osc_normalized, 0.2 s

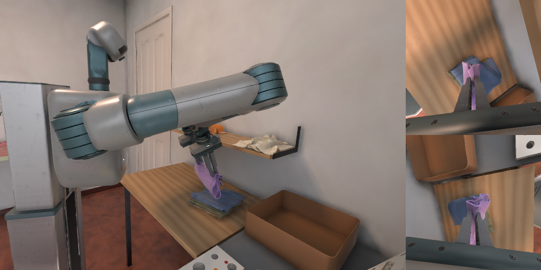R 491 49 238, 36 16 -92, -92 -13 -38, 10. L 468 218 236, 34 11 -93, 93 13 35, 9. Base. Camera 219 -741 564, 26 95 -19, 97 -25 4

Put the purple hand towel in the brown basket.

[0.015, -0.050, 0.002, 0.004, -0.008, 0.009, 0.88, 0.015, -0.051, 0.005, 0.002, -0.008, 0.009, 0.89, 0.000, 0.000, 0.000]
